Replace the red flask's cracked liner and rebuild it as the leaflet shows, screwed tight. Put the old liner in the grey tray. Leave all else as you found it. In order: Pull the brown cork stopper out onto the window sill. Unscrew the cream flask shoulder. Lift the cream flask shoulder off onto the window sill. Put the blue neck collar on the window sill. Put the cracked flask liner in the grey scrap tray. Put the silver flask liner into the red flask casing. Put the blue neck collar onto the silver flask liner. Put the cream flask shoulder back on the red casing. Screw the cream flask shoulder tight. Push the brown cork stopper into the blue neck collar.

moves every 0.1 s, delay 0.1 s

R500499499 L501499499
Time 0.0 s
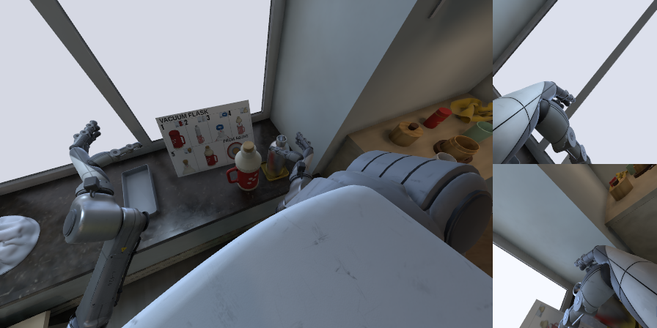C555 R532617356448516584586510551104t509490633i525612635m507613635r489613631e567627224 L407587334526513596593525471104t509510633i525388635m506387635r489387631e404635208 E461556

hold
R499500500 B500500498
R496500500500499500500 B500500496
R494499500 B500499495
R493499500500498500500 B500499493
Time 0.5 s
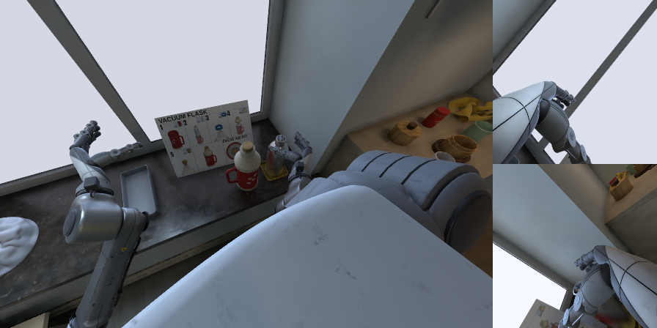C555 R531617357448516584585510552104t509490633i525612635m507613635r489613631e567627224 L407587334526513596593525471104t509510633i525388635m506387635r489387631e404635208 E461556

R492500501 B500499491
R491500501500498500500 B500499489
R489499501500497500500 B500498488
R487499501500497500500 B500498486
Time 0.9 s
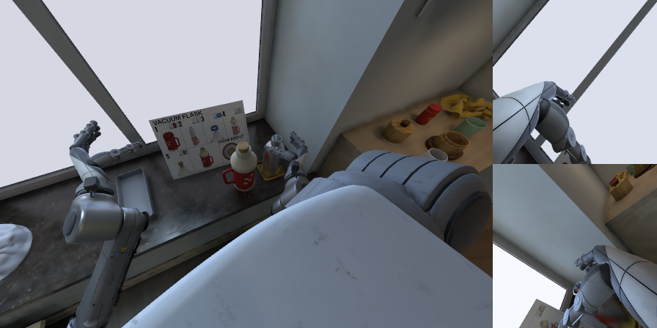C555 R527617357445516582584510554104t509490633i525612635m507613635r489613631e566629226 L407587334526513596593525471104t509510633i525388635m506387635r489387631e404635208 E461556

R485500501500497501500e499504507 B500498485
R484500500500496500500e500504507 B499498483
R483499500500496500500e498505507 B499498482
R482499500500496500500e497505508 B500498481
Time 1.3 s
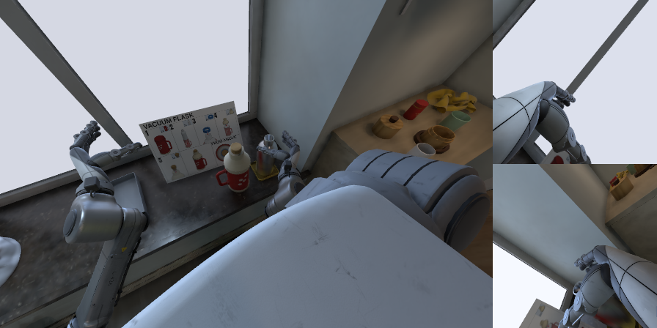C555 R518617357441516579580510559104t509490633i525612635m507613635r489613631e565631229 L407587334526513596593525471104t509510633i525388635m506387635r489387631e404635208 E461556

R480499500500496500500e496505508 B500498480
R479499500500496500500e496505508 L500500500 B500497479
R479500499500495500500e496506508 B500497478
R478500499500495500500e496506508 B500497478
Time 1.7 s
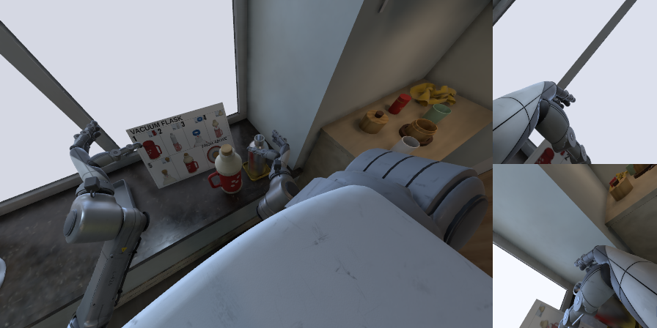C555 R510617357437516576577510563104t509490633i525612635m507613635r489613631e563633232 L407587334526513596593525471104t509510633i525388635m506387635r489387631e404635207 E461556

R478499498500495500500e495505509 B499497477
R477499498500495500500e495505508 B499497476
R477499498500495501500e494505508 B500498476
R477500497500495500500e494505508 B500498476
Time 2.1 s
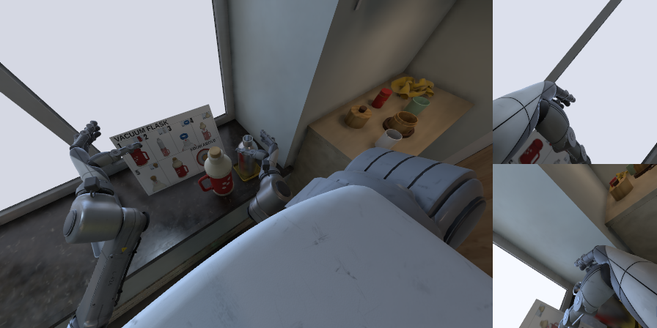C555 R499617357431516571572510568104t509490633i525612635m507613635r489613631e560635236 L407587334526513596593525471104t509510633i525388635m506387635r489387631e404635207 E461556

R476500497500495500500e494505508 B500497476
R477499496500495500500e494505508 B500497476
R478499496500495500500 B499497476
R478499495500495500500 B499497477
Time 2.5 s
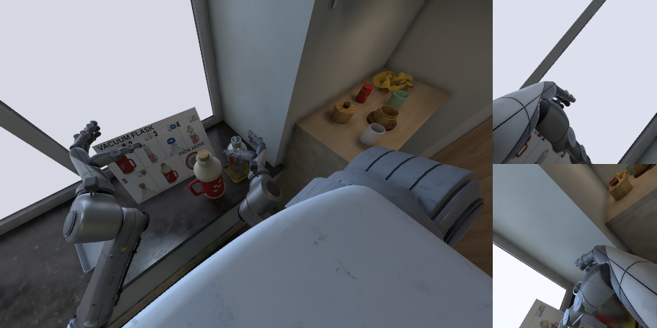C555 R489617355426516566567510573104t509490633i525612635m507613635r489613631e557637239 L407587334526513596593525471104t509510633i525388635m506387635r489387631e404635207 E461556

R479499495500495500500 B500497478
R479499495500495500500 B500497478
R480500495500495501500e496503507 B500497479
R481500494500495501500e497503507 B500498480
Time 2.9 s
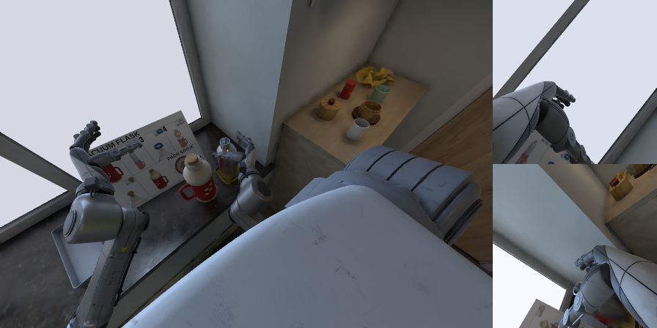C555 R479617353422516560562510578104t509490633i525612635m507613635r489613631e553638241 L407587334526513596593525471104t509510633i525388635m506387635r489387631e404635207 E461556

R483499495500496500500e495503506 B500498481
R483499495500496500500e494502506 B499498481
R484499495500496500500e495502505 B499498483
R486499495501497500500e496502504 B500498484
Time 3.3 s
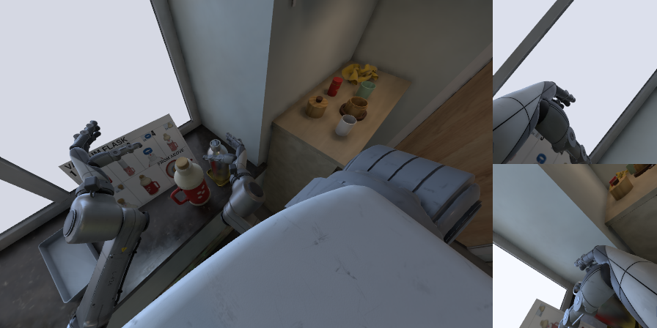C555 R470617351418516555557510582104t509490633i525612635m507613635r489613631e551640243 L407587334526513596593525471104t509510633i525388635m506387635r489387631e404635208 E461556

R488500495500497500500 B500498486
R489500496500497500500 B500498488
R491499496500498500500 B500499489
R492499496500498500500 B500499490
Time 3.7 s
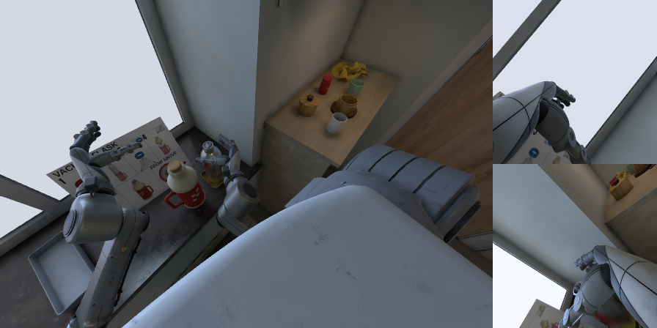C555 R464617349416516552554510584104t509490633i525612635m507613635r489613631e549640244 L407587334526513596593525471104t509510633i525388635m506387635r489387631e404635208 E461556

R493499496500498500500 B500499492
R496499498 B500499494
R497499499500499500500 B500500496
hold
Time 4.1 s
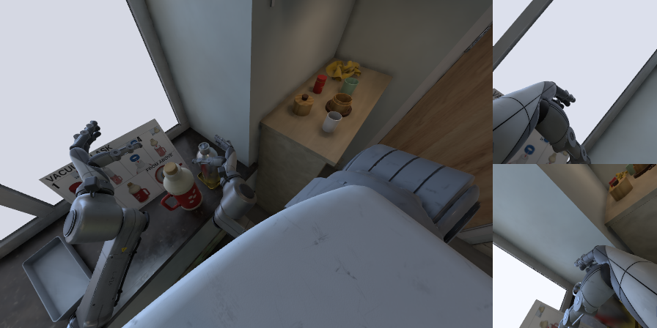C555 R462617348415516550552510585104t509490633i525612635m507613635r489613631e548640245 L407587334526513596593525471104t509510633i525388635m506387635r489387631e404635208 E461556

hold
hold
R501500499
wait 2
E501500
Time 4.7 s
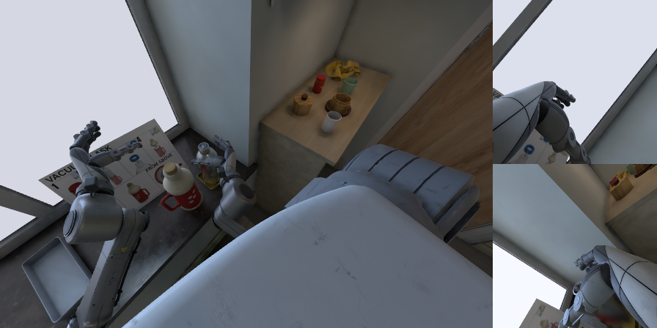C555 R462618348415516550552510585104t509490633i525612635m507613635r489613631e548640245 L407587334526513596593525471104t509510633i525388635m506387635r489387631e404635208 E461556

E514499
E541498
E575497
E604496
E618495
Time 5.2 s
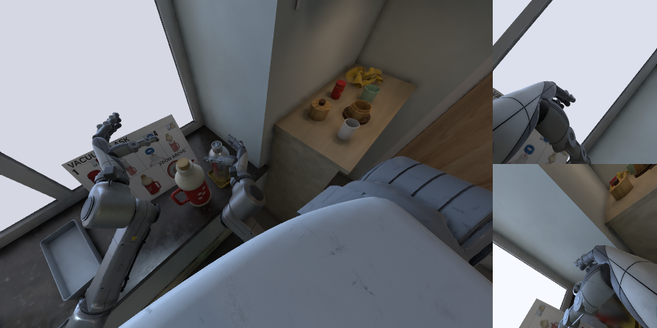C555 R478618351423516562563510577104t509490633i525612635m507613635r489613631e549640237 L423587346540513591587525458104t509510633i525388635m506387635r489387631e401635221 E470555

E613495
E591496
E557498
hold
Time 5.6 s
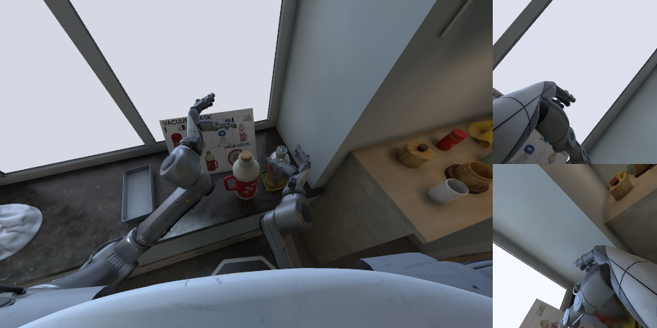C554 R539618345464516592593510535104t509490633i525612635m507613635r489613631e543641210 L488587368580513559555525420104t509510633i525388635m506387635r489387631e408636270 E500554

hold
hold
hold
hold
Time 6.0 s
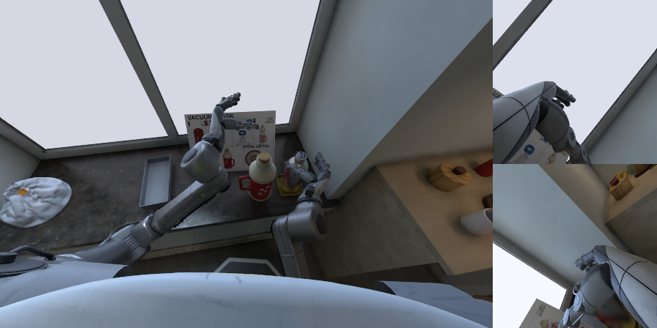C554 R546618342469516594595510529104t509490633i525612635m507613635r489613631e542641207 L496587368583513554550525417104t509510633i525388635m506387635r489387631e410636275 E503554

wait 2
Rt500496499i500506498m500502499
Rt498487494i500516492m500511494r500506497
Rt497477487i500523484m500518488r500512493
Rt498476483i500525479m500524481r500521486
Rt498483487m500517486r500521484
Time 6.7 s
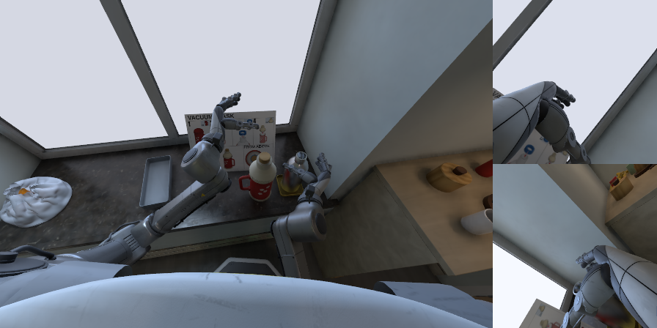C554 R546618342469516594595510529104t507478628i525626629m507622630r489619629e542641207 L496587368583513554550525417104t509510633i525388635m506387635r489387631e410636275 E503554

Rm500511490r500518484
Rm500506495
hold
Rm500502498
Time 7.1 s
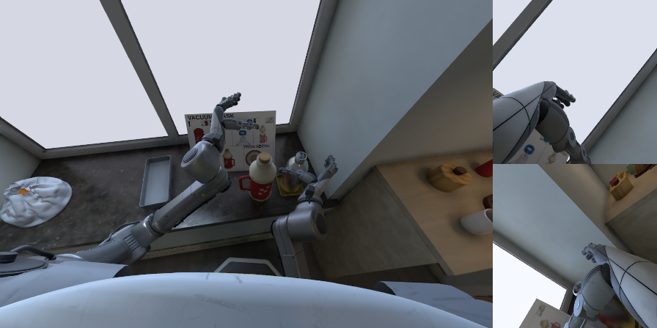C554 R546618342470516594595510529104t506461615i525642612m507641614r489642610e542641207 L496587368583513554550525417104t509510633i525388635m506387635r489387631e410636275 E503554

Li499500500m500507500r500502500
Li496500500m499528494r499521500
Li493500500m499554474r499555485
Li493500500m500556451r500563458
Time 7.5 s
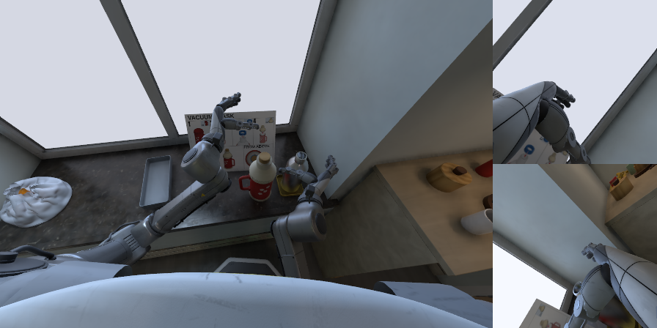C554 R546618342469516594595510529104t506461615i525642612m507643612r488643609e542641207 L496587368583513554550525417101t509510633i524387635m506398635r488392632e410636275 E503554

Lm501534457r501545444
Lr502517456
Lm501503492
Lm500501494
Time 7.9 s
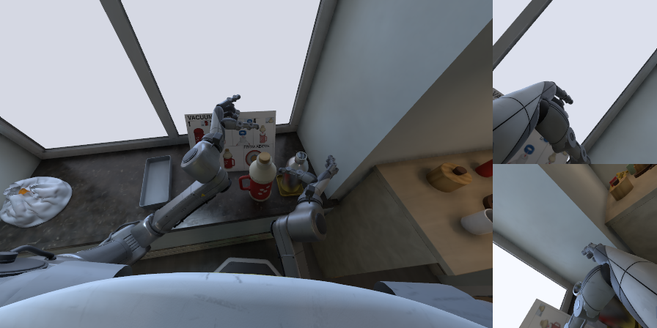C554 R546618342469516594595510529104t506461615i525642612m507643612r488643609e542641207 L496587368583513554550525417074t509510633i517388634m506452586r489457578e410636275 E503554

Lr500500498
hold
hold
hold
R499501499i500499501 L501500498500501501500t500498501i499502501
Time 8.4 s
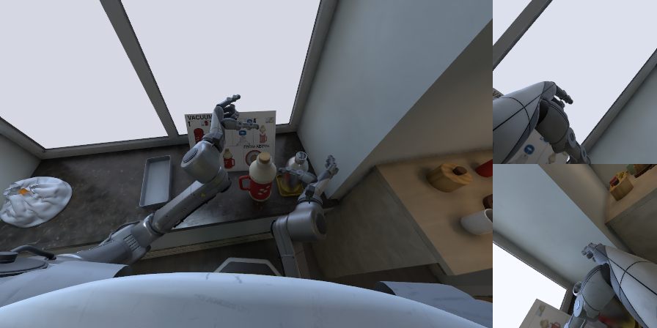C554 R546618342469516594595510529104t506461615i525642612m507643612r488643609e542641207 L496587368583513554550525417074t509510633i517388634m506453580r489457571e410636275 E503554

R495507497499499499500t500502501i500496504m500496504r500496504e510501498 L505504495496503506500t501494501i500509502
R491515495497499498500t500503502i500494505m500495505r500495505e521502497 L509509491493506512500t502491500i500512501
R487522493496498497500t500504503i500494505m500495505r500495505e528502497 L514515487489510518500t502490500i500513500
R483527492495497496500t501506504i500495505m500495505r500495505e533502499 L517519484486512523500t501493500i500509499
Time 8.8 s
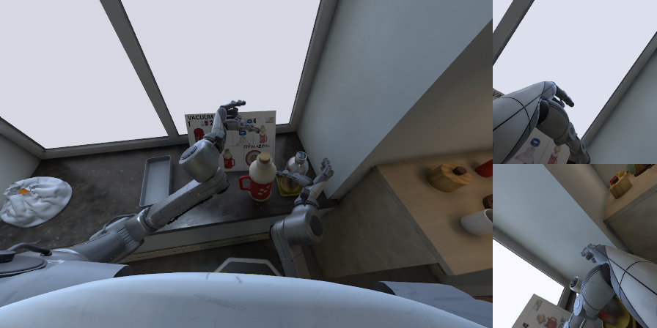C554 R543623341469519593595509530104t506463616i525638616m507639616r489639612e546641207 L499591365584527547542524412062t510504634i517399636m506453580r489457571e405632280 E503554

R480532491494497495500t500503502i500499501m500499501r500496504e539502504 L520522482484514526500i500503500
R479536490493497495500t499512507i500494503m500496501e532501505 L522524481483515528500t501498498i500502500
R479537490493496495500t500502501i500498501m500498502e514500500 L522524481484515528500
R478536490493496495500t499506504i500496503m500497502e501500497 L519522483485514526500t501495500
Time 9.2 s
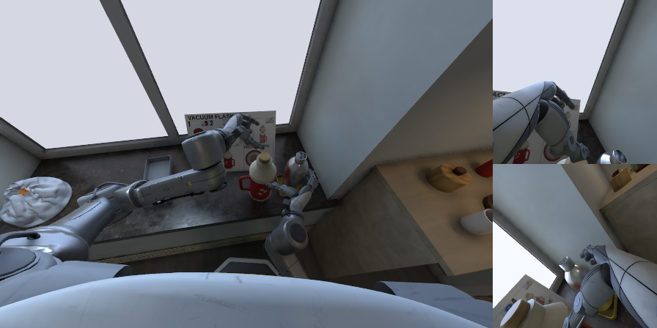C554 R532640336467531589594504534104t507472622i525632620m507634619r489634617e560642206 L509605355570570516512511401051t511496634i516405635m506453580r489457571e399612305 E503554

R478534490493496495500t500497497i500503499m500501500 L513520488489510519500t500494500i500506500m500500499
R480532491494496495500t500497498i500501500m500500501 L507518493494505511500t501497500i500500501m501500500
R484526492495497496500 L503511496497503505500t500499500i500499500m501500500
R488519494496498497500m500499501 L502505498m500500501
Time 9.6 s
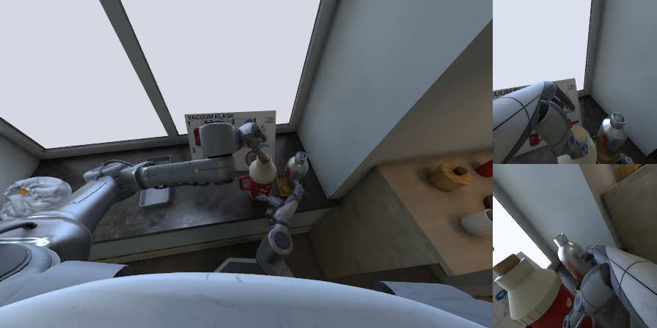C554 R524653332465540585593501537104t507470620i525633620m507634621r489634617e559641205 L512613351557582501501501400046t512492634i516407636m507453580r489457571e402607313 E503554

R493511496
R497505498
L500499499
hold
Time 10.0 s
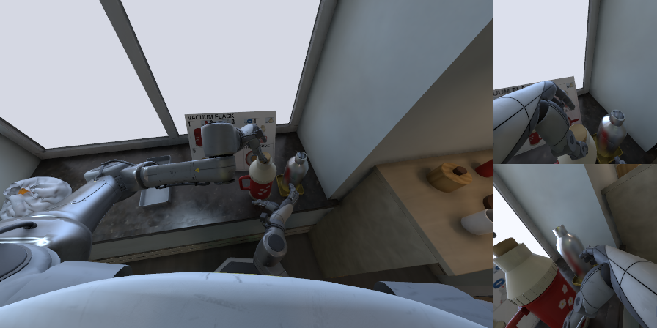C554 R522658331465543583592500538104t506468620i525633621m507633621r489634617e558641205 L512614351556583500500500400047t512493634i516405635m507453581r489457571e403606313 E503554

hold
hold
hold
R500499499
L501498498
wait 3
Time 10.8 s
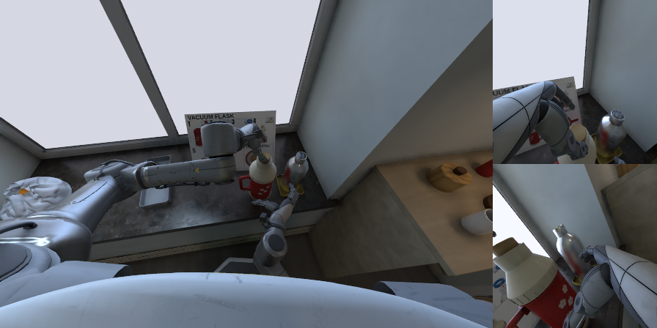C554 R522658331465543583592500539104t506468620i525633621m507633621r489634617e557641205 L512614351556583500500500400047t512493634i516405635m507453581r489457571e403606313 E503554

R497504507t500502504i500497503m500497503r500496503 L500508498t501497500i500504500
R493508516t501507507i500493506m500493506r500492506 L500516497t500496500i500505500m500500499
R490510522t501511507i500490508m500490508r500490508 L500518497t501482499i501519499m500500497r500499498
R490511522499500500500t501511505i500494504m500494504r500495504 L500515498500500500500t500499500i500502500m500500499r500499500
R491511522i500494504m500494504r500495504e494505526 L500509499t500501500m500500501
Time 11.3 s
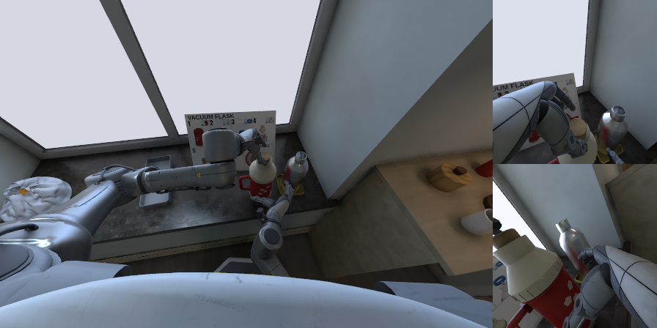C554 R518662339465543583592500539104t507476627i525626627m507626628r489626624e554643214 L512620350556583500500500400032t513483634i517417635m507453579r489456570e402610309 E503554

R491511521t499501501i500497501m500499500r500496502 Lr500500501
R492509518t498506503i500490504m500495501 L501500499m500500501
R494507514t499492496i500498501m500498501r500498501
R497504507t500496497
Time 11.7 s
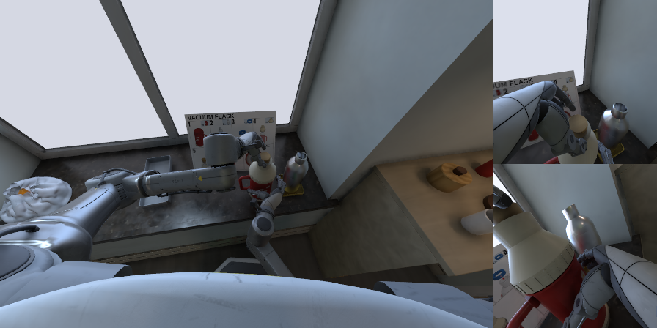C554 R514667347465544583592500539104t508483630i525618631m507621629r489622626e551645223 L512622350556583500500500400040t512488634i516411635m507453580r489456571e402611308 E503554

Rt500498497
Rt500501500
Rt500504501
Rt500507502i500495502m500497501r500497502 Lt500499500i500502500
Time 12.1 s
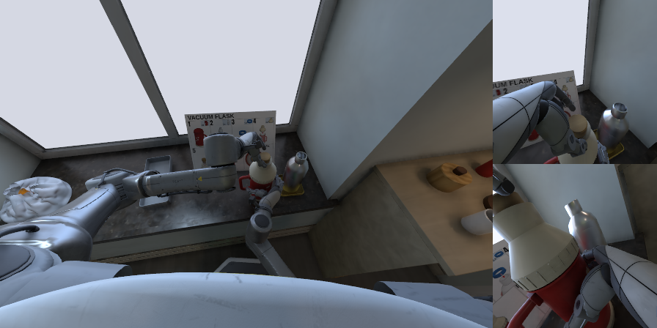C554 R514667349465544583592500539104t508479627i525620630m507621631r489621627e551645224 L512622350556583500500500400040t512488634i516411635m507453580r489456571e402611308 E503554

R500499500t500503501i500498502m500497502 Lt501496500i500505500
Rt500504503i500497503m500496503r500495503 Li500505500
Ri500497502m500496503r500495503 Li500505500
Rt500504503i500493503m500495503r500495502 Li500505500
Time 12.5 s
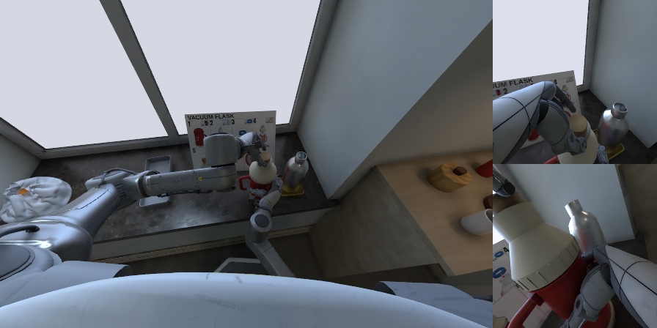C554 R514667349465544583592500539104t508484630i525618633m507617633r489617629e551645224 L512622350556583500500500400035t513485634i516415635m507453580r489456571e402611308 E503554

Rt501505503i500492503m500495502r500494501 Lt500499500i500505500
Rt501506502i500495501m500495501r500494501 Lt500498500i500504500
Rt501507502i500498500m500495500 Lt501497500i500504500
Rt500501500i500501500m500495500r500494500 Lt501497500i500504500
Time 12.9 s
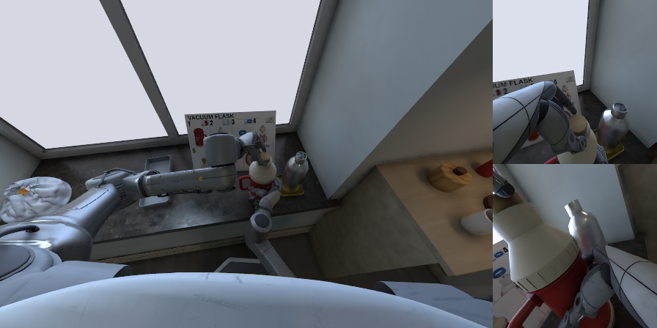C554 R514667349465544583592500539104t509489633i525611635m506611635r489610631e551645224 L512622350556583500500500400030t513483634i517420635m507453580r489456571e402611308 E503554

Rt500499500m500495500 L500499499t501496500i500504500
Rm500495500r500496500 Li500504500
Rm500495500r500495500 Lt501496500i500504500
Rm500495500r500495500 Lt500501500i499500500
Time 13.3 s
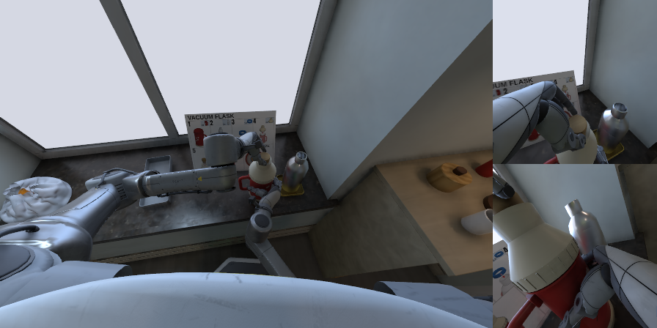C554 R514667349465544583592500539104t508487632i525612635m506605635r489604631e551645224 L512622350556583500500500400025t514480634i517424636m507453580r489456571e402611308 E503554

Rt500505501i500498500m500499500r499500500 Lt500496500i500505499m500500499
Rt500511503i500495501m500498500r500501500 Lt500490499i501510498m500500497r500500497
Rt500517504i500493502m500497500 Lt501486498i502514497m500500496
Rt500516503i500493502m500496500r500499500 Lt501487498r500500497
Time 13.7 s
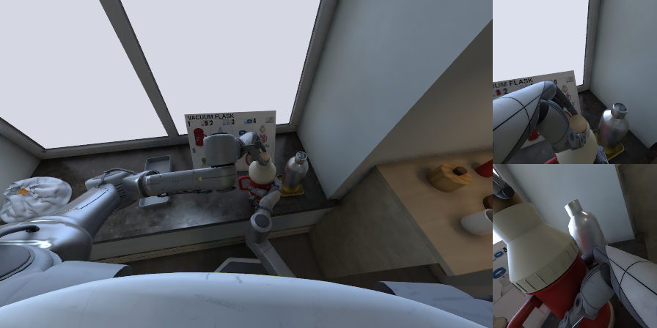C554 R514667349465544583592500539101t509489633i525610635m506604635r489603631e551645224 L512622350556583500500500400023t514479634i516425635m507453578r489456570e402611308 E503554

Rt500516503r500498500 Lt501485497i502515496m500500497r500500497
Rt499514503m500495500 Lt501485497m500500497r500500497
Rt499514503r500499500 Lt501485497m500500497r500500497
Rt499514503 Lt501485498m500500497r500499497
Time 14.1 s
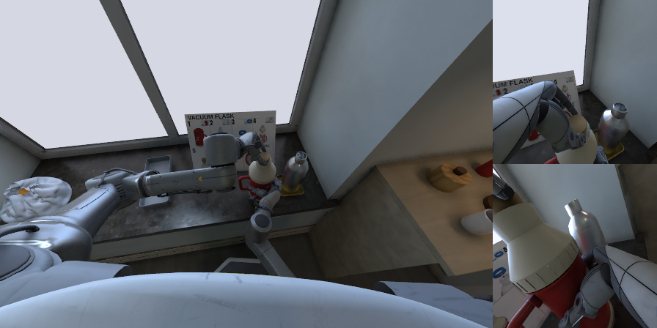C554 R514667349465544583592501539100t509491633i525610636m506604635r489603631e551645224 L512622350556583500500500400022t514478634i517426635m507453574r489456565e402611308 E503554

Rt499514503r500500501 L500497499t501485498m500500497r500499497
Rt499514503 L500488499t501485497m500500497r500499497e500492508
Rt499514503r500499500 L500479499t501485497i501514497m500500497r500499497e502487513
Rt499514503r500499500 L501473499t501485497m500499497
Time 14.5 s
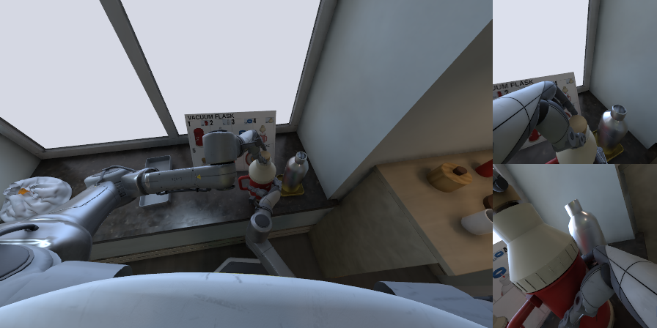C554 R514667349465544583592501539100t509490633i525610636m506604635r489603632e551645223 L512618350556583500500500400023t514478634i517426635m507453571r489455562e402609310 E503554

Rt499515503 L500470499t501485497r500499498
Rt499515503r500499500 L498469500t501485497
Rt499514503 L494471501t501485497m500499499
Rt499514503 L483487502500499500500t501486497
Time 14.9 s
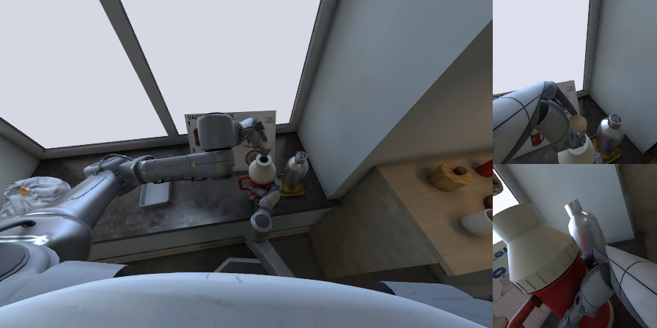C554 R514667349465544583592501539100t509491633i525610636m506604635r489603632e551645223 L511606350556583500500500400023t514478634i516426635m507452568r489454560e403604316 E503554

Rt498514503 L471505504500497500500t501486497e472497486
Rt498515503 L466522505500497500500t501486497
Rt498515503 L466532504500497500500t501486497
Rt498515503i499495501 L469538498500497500500t501486497
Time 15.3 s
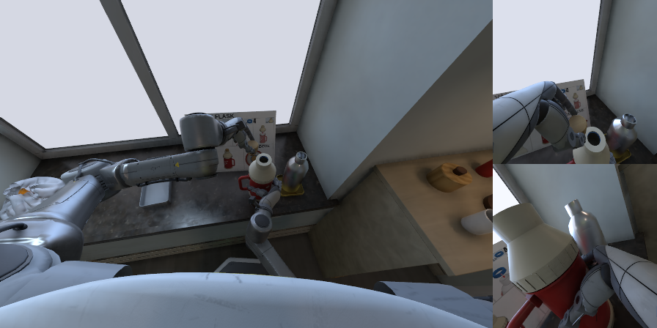C554 R514667349465544583592501539100t509490633i525610636m506604635r489603631e551645223 L499611352556583502504500400023t514478634i516426635m507451567r489454560e393602311 E503554

Rt498514503i499494502 L472540491500497500500t501485497
Rt498514503 L477541483500497500500t501485497e479517460
Rt498514503 L483540476500497500500t501486497e484518460
Rt498515503 L488539471500497500500t501486497e490520459
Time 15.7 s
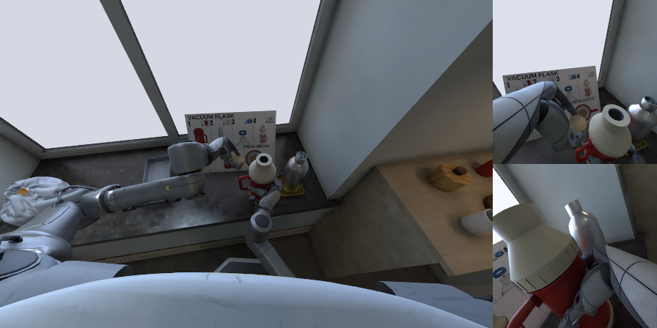C554 R514667349465544583592500539101t509490633i524610636m506604635r489603631e551645224 L487630346556583505509500400023t514478634i516426635m507451567r489454560e380611289 E503554

Rt498514503i500495502r500498500 L492537469500497500500t500486497e495520458
Rt498514502 L495537472t500486497e498518461
Rt497513502 L497537476500498500500t500485497e499515465
Rt497513503r500499500 L498537482t500485497
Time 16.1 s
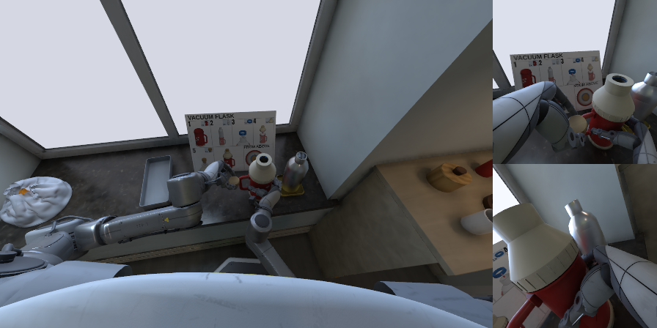C554 R514667349465544583592500539099t509491633i525610636m506604635r489603631e551645224 L484645336556583506512500401023t514478634i516426635m507451567r489454560e379618276 E503554

Rt497513503 L498535487t500485497
Rt497513503 L499533492t500485497
Rt497514503 L500531496t500485497e504508485
Rt497515503m500496500r501500500 L500530498t500485497e505507489
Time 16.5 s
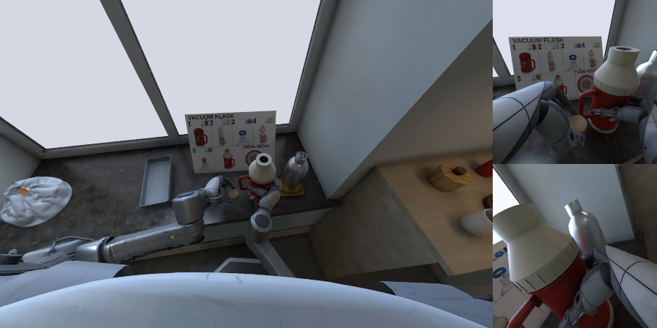C554 R514667349465544583592500539102t509489633i525610636m506604635r489603631e551645224 L483661331556583507513500401023t514478634i516426635m507451567r489454560e379623264 E503554

Rt497516503i500495501 L500529499500499500500t500485497e506507490
Rt497515503 L500528499t500485497e507507491
Rt497513502r499499500 L500527499t500486497
Rt497513503 L500522499t500486497
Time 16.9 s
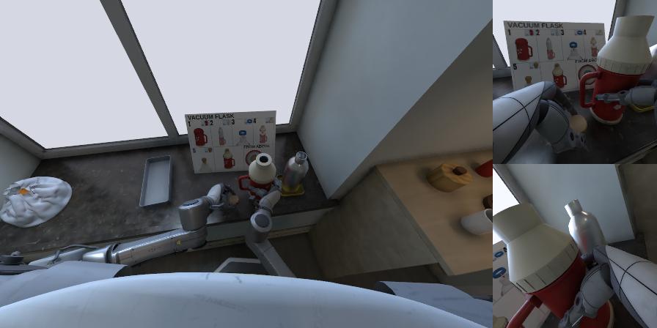C554 R514667349465544583592500539100t509491633i525610636m506603635r489603631e551645224 L483675331556583507513500401023t514478634i516426635m507451567r489454560e382627258 E503554

Rt497513503 L501515499t500485497
Rt497514503 L501509499t500485497
Rt497516503 L500504500t500485497
Rt497516503 Lt500486497
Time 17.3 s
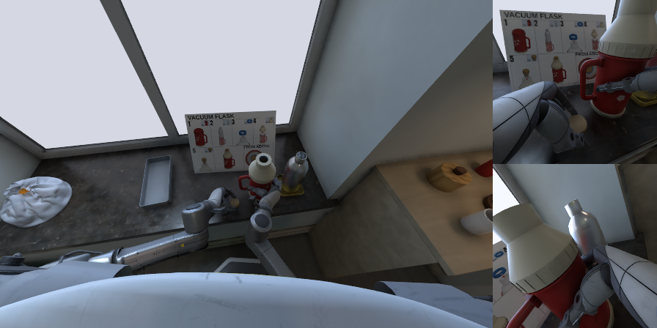C554 R514667349465544583592501539102t509489633i525610636m506603635r488602631e551645224 L483680331556583507514500401023t514478634i516426635m507451567r489454560e384629256 E503554

Rt497515503 Lt500486497
Rt497513502 Lt500485497
Rt496513502r500501500 Lt500485497
Rt497518503i500493502m500495501 Lt500489498i502511497
Rt497531503i500486503m500491500r501500500 Lt500496499i501504499
Rt498539503i500482504m500489500r500497500 Lt500501500i500499500
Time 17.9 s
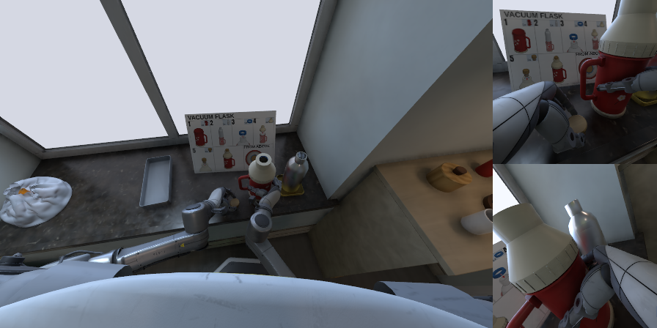C554 R514667349465544583592500539099t509491633i525609636m507603635r488603631e551645224 L483680331556583507514500401023t514478634i516426635m507451567r489454560e384629256 E503554

Rt498541502i499481503m500486499r500494501 L500498499500499500500
Rt498540502i499481502m500485499 Lt500501500i500499500
Rt497540501r500494501 L501499499500498501500i500499500
Rt497540501r500495500 Lt500503500i500497500
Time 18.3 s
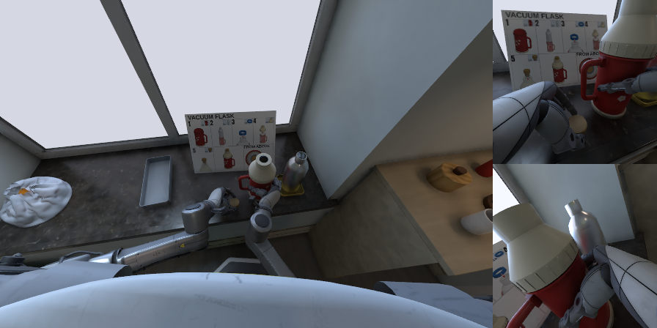C554 R514667349465544583592501539095t509493634i525604637m507603636r489602632e551645224 L483680331555583508515500401027t514480634i516424636m507451567r489454560e385629255 E503554

Rt497540501i499485502 L501499499500499500500t499506500i500492500m500501504r500501503
Rt497540501 L501497499t499509500i500489500m500502507r500502506
Rt497540501r500494500 L501487499t498510500i500488500m500502508r500503507
Rt497540501 L500475499t498511500i500489500m500501508r500502507e493494508
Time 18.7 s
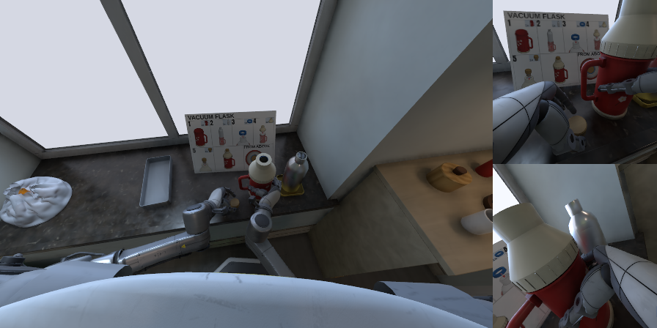C554 R514667349465544583592501539094t509493634i525604637m507603635r489602631e551645224 L483679331555583509516499401037t512487634i516414636m507453573r489456564e385629255 E503554

Rt497540501i500485502 L500464499t498511500i500489500r500500505e491491513
Rt496540501 L501456500t498511500i500489500m500500504r500500504e491490516
Rt496540501 L501450500t499507500i500492500e493490518
Rt496540501r501494501 L501447500t499503500e494489522
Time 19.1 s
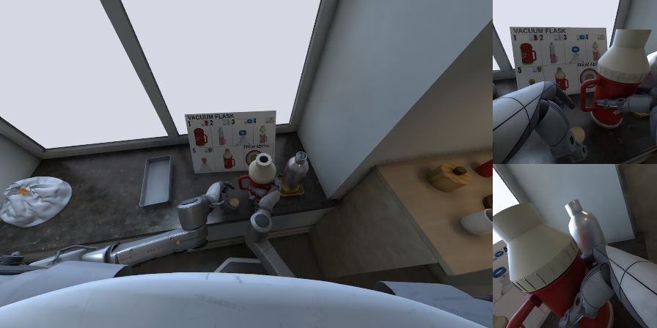C554 R514667349465544583592501539094t509493634i525604637m507603635r488601631e551645224 L483665331555583509517500401055t510499634i516402636m507453579r489457570e382626259 E503554

Rt496540501 L502446499501502501500t500499500e494487527
Rt496540501 L504446499501506501500e493483532
Rt496540501 L509450499502517502500e486471542
Rt496539501r500495500 L514458498503528504500e481457550
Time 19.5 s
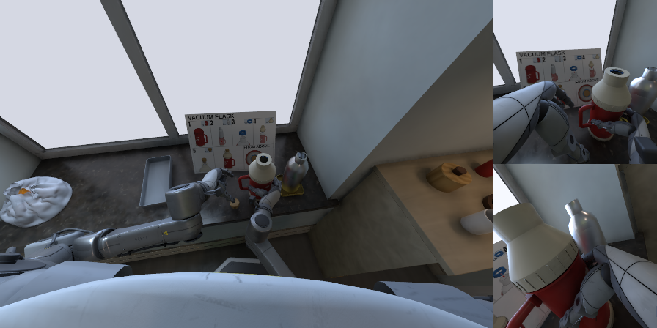C554 R514668349465544583592501539094t509493634i525604637m507603636r489602632e551645224 L484639331555583506509501400059t510501634i516398636m507453580r489457571e377617275 E503554

Rt496539501 L517471498504535505500e481449549
Rt496539501 L518482498505538505500e485446546
Rt496539501m499484499r500494500 L519487498505538504500e491445547
Rt495539501 L519489498504538504500e499443549
